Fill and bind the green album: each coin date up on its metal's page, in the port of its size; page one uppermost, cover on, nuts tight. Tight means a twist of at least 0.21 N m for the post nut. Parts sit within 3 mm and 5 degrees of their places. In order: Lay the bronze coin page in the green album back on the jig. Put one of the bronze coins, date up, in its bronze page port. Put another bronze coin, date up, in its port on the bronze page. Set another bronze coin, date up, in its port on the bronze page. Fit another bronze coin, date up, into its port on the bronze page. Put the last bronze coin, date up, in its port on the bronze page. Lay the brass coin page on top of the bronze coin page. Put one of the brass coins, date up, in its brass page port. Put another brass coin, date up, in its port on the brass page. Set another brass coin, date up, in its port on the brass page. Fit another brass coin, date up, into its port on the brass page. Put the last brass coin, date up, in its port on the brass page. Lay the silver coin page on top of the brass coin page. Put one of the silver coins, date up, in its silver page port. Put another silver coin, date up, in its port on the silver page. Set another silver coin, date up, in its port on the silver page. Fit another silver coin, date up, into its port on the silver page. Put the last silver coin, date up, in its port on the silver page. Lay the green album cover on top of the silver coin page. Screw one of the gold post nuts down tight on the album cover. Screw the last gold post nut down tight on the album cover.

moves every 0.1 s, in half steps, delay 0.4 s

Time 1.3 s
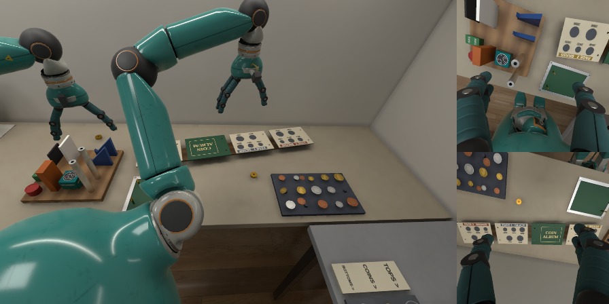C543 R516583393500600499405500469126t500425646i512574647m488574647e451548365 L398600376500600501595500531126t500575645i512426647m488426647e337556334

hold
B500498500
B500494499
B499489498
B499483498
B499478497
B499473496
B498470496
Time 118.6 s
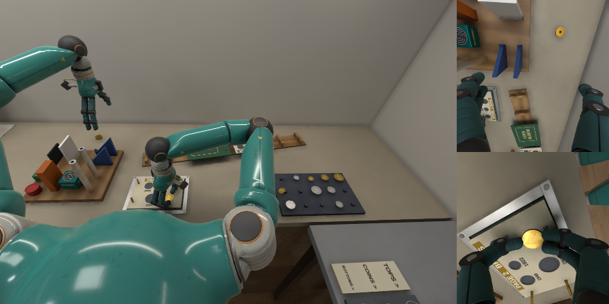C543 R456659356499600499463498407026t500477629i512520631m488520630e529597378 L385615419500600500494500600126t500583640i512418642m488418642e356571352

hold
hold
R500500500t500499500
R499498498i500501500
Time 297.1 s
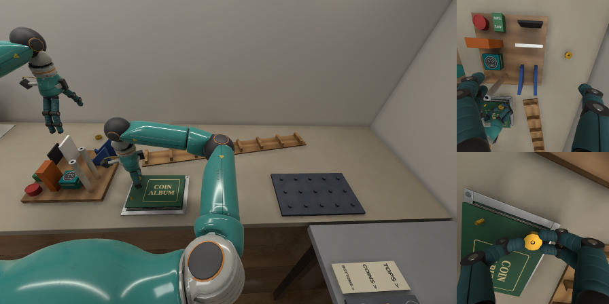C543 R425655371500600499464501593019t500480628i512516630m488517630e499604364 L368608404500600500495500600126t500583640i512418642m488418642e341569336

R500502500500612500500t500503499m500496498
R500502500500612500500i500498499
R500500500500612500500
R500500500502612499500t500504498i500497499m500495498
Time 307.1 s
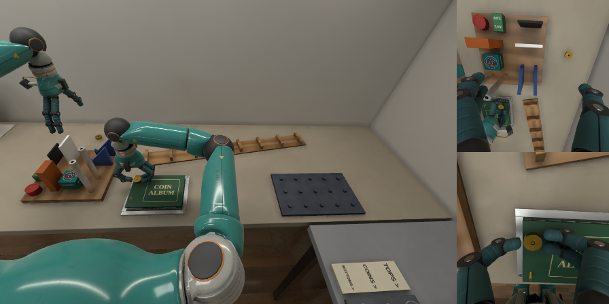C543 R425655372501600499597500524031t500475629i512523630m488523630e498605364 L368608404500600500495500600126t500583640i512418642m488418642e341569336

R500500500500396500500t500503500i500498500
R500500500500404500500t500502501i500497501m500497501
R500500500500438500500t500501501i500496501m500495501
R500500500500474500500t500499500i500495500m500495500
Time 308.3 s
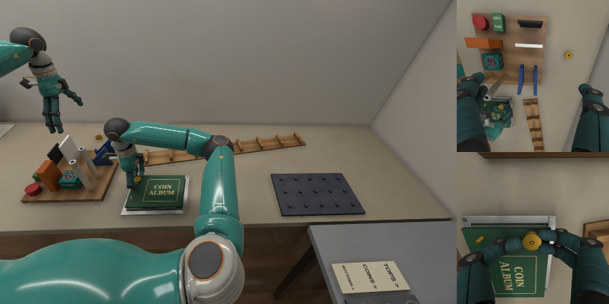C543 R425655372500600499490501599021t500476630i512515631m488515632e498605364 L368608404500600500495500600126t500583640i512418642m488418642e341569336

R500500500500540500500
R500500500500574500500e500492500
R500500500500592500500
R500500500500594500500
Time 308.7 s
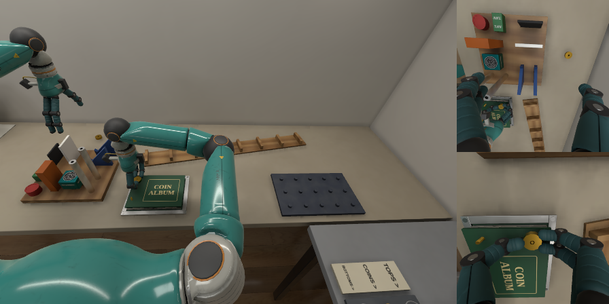C543 R425655372500600500491500600019t500479629i512516631m488515631e499605364 L368608404500600500495500600126t500583640i512418642m488418642e341569336

R500500500500596500500
R500500500500596500500
R500500500500596500500
R498500501500594500500
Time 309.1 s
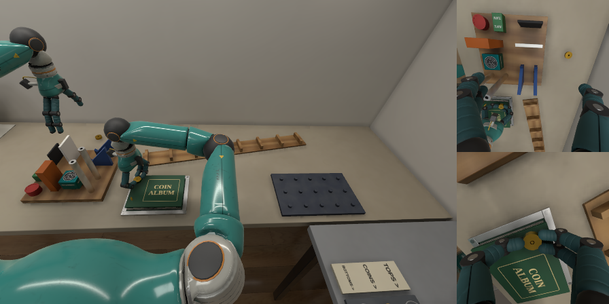C543 R425655372500600499535500594019t500479629i512516631m488515631e499604364 L368608404500600500495500600126t500583640i512418642m488418642e341569336

R498500501500594500500
R498500501500588500500
R498500501500556500500
R498500501500522500500
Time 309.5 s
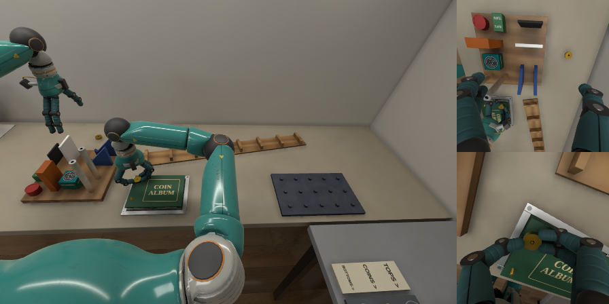C543 R426655372500600499587500549019t500479629i512516631m488515631e499604364 L368608404500600500495500600126t500583640i512418642m488418642e341569336

hold
hold
R498500501501526502500
R498500501501554502500
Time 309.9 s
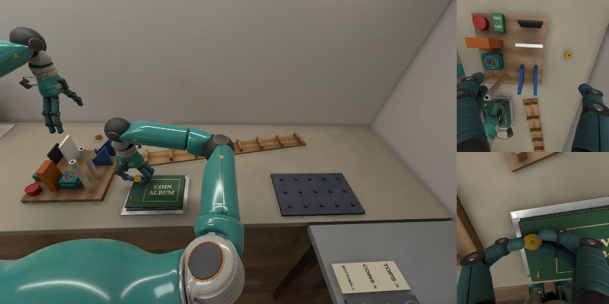C543 R426655371500600499600499493019t500480629i512516631m488515631e499604364 L368608404500600500495500600126t500583640i512418642m488418642e341569336

R498500501500564500500
R498500501500566500500
R498500501500566500500
R498500501500566500500
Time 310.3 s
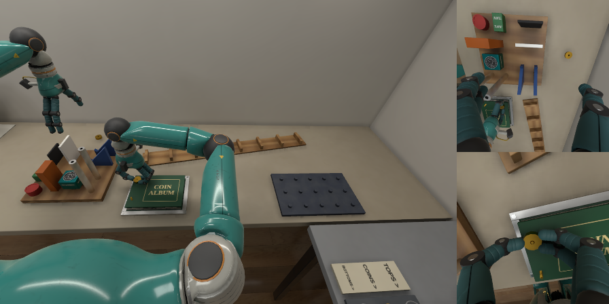C543 R426655371500600499599500484019t500480629i512516631m488515631e499604364 L368608404500600500495500600126t500583640i512418642m488418642e341569336

R498500501502566499500
R498500501502568499500
R498500501501568502500
R500500503501562502500
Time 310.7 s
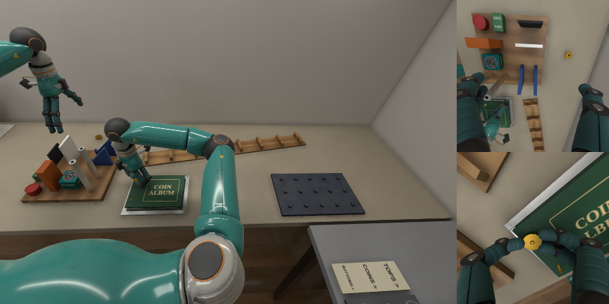C543 R426655371500600499580499440019t500480629i512516631m488515631e499604364 L368608404500600500495500600126t500583640i512418642m488418642e341569336

R500500503500540500500
R498500501500516500500
hold
hold
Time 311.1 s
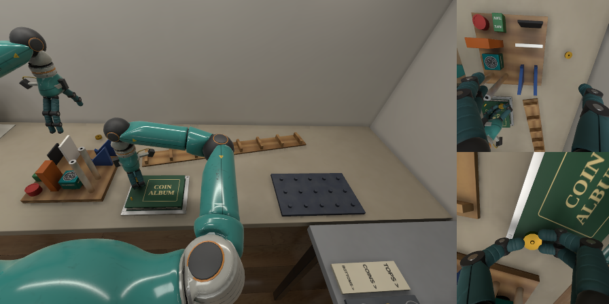C543 R425655371500600499543499410019t500480629i512516631m488515631e499604364 L368608404500600500495500600126t500583640i512418642m488418642e341569336

R497500503500524500500
R497500503500546500500
R496500501501556502500
R496500501501558502500t500514493m500483492
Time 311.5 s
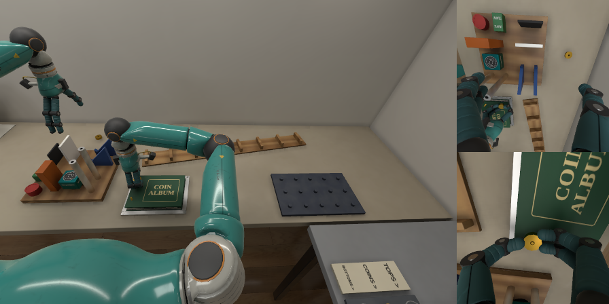C543 R426655371500600499526499404018t500480629i512515631m488516631e499604364 L368608404500600500495500600126t500583640i512418642m488418642e341569336

R494500502500558500500
R494500502500554500500
R494500502503534500500
R494500502501514502500
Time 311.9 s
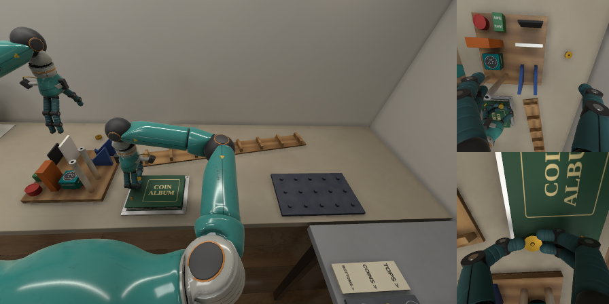C543 R426655371500600499500499400017t500481629i512513631m488517631e499604364 L368608404500600500495500600126t500583640i512418642m488418642e341569336

R493500504500504500500
hold
hold
R498500501500500500500i500490493m500483490
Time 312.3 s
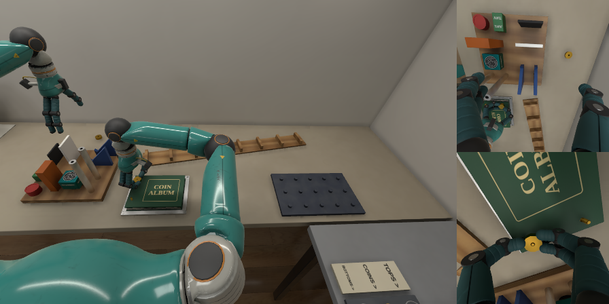C543 R426655371500600499466499406017t500481629i512513631m488517632e499604364 L368608404500600500495500600126t500583640i512418642m488418642e341569336

hold
hold
hold
R500500500500500500500
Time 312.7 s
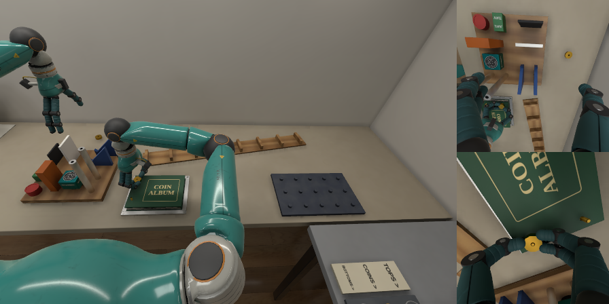C543 R426655371501600499465499406017t500481629i512513631m488516632e499604364 L368607404500600500495500600126t500583640i512418642m488418642e341569336

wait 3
Rt500513494m500484491
Rt500506497i500495497m500492496
Rt500499500i500501500m500499500
Rt500498500i500502500m500501500
Rt500497500i500503500m500503500
Rt500497500i500504500m500504500
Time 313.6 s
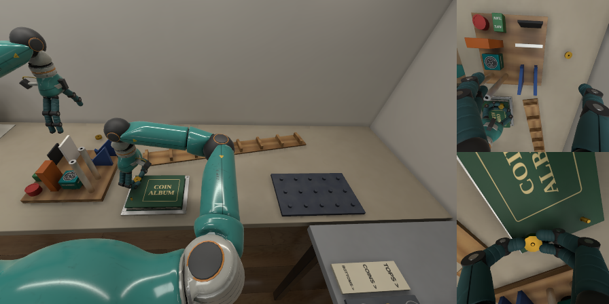C543 R426655371502600499466499406017t500481629i512513630m488516632e499604364 L368608404500600500495500600126t500583640i512418642m488418642e341569336

Rt500493500i500510500m500508499
Rt500496500
Rt500499500m500504499
Rm500500499
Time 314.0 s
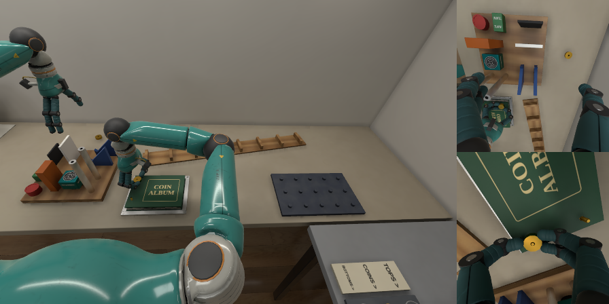C543 R426655371501600499465499406022t500478629i512515631m488519632e499604364 L368608404500600500495500600126t500583640i512418642m488418642e341569336

hold
hold
hold
R497492503
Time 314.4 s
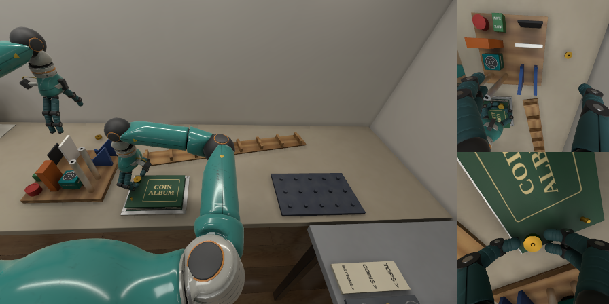C543 R426655371501600499465499406033t500474629i512524631m488525631e499604364 L368608404500600500495500600126t500583640i512418642m488418642e341569336

R495482504501500502500
R496466501
R498452501
R498448501
R500452500
R500466500
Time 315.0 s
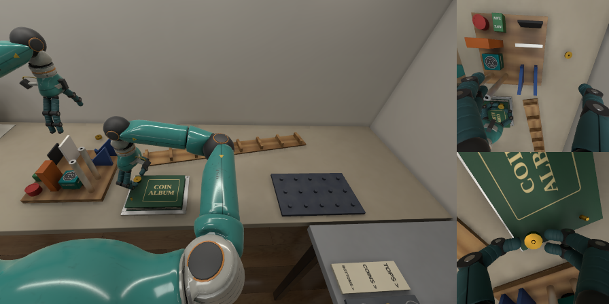C543 R426653372501600499465500406033t500474629i512524631m488525631e498603364 L368608404500600500495500600126t500583640i512418642m488418642e341569336

R500478500e500474497
R500490500
hold
hold
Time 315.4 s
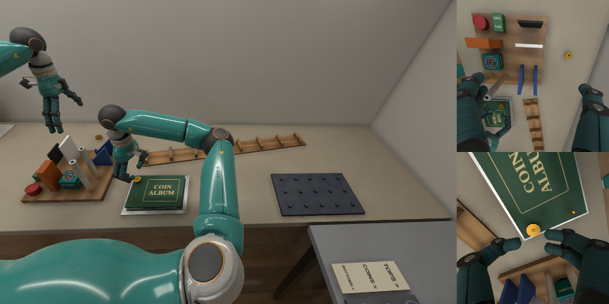C543 R425643372501600499465500406033t500474629i512524631m488525631e498598364 L368608404500600500495500600126t500583640i512418642m488418642e341569336

hold
B501504495
B503511487
B506520478
B508526470
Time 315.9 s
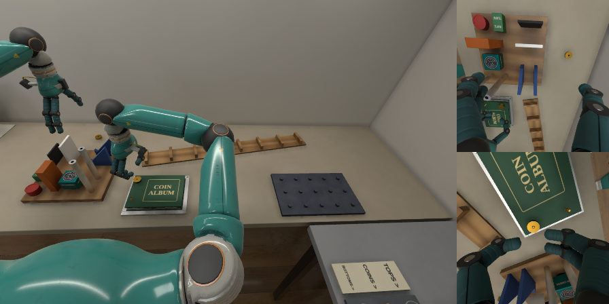C543 R425640372501600499465500406033t500474629i512524631m488525631e498594363 L368608404500600500495500600126t500583640i512418642m488418642e341569336

B510530465
B510532463
B510532463
B509529466
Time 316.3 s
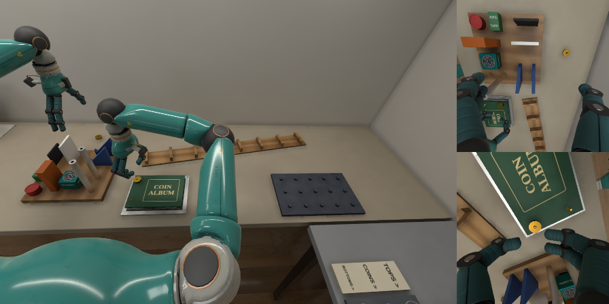C543 R426640373500600499462500408033t500474629i512524631m488525631e497594362 L369607407500600500498500600126t500583640i512418642m488418642e340569341

B508524471
B506517479
B503510488
hold
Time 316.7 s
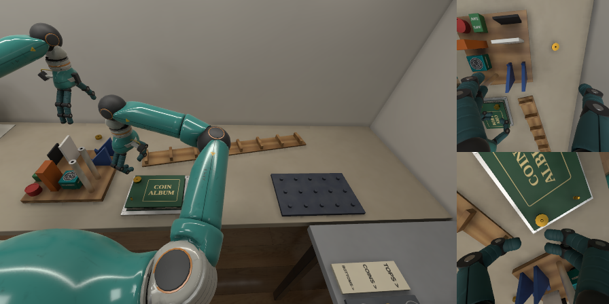C543 R424640378500600499452500412033t500474629i512524631m488525631e495594359 L372608418500600500509500600126t500583640i512418642m488418642e336569355

hold
hold
hold
hold
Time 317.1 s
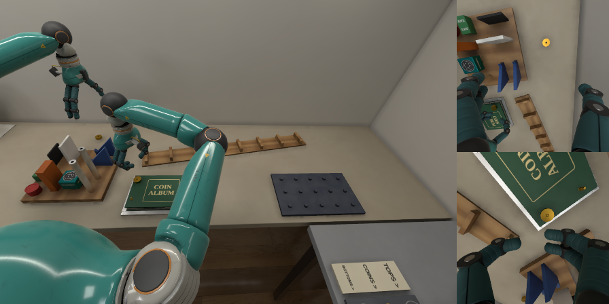C543 R424640381501600499446499416033t500474629i512524631m488525631e493594358 L374608425500600500515500599126t500583640i512418642m488418642e335569364

hold
hold
hold
Lt500499501i500501501m500501501
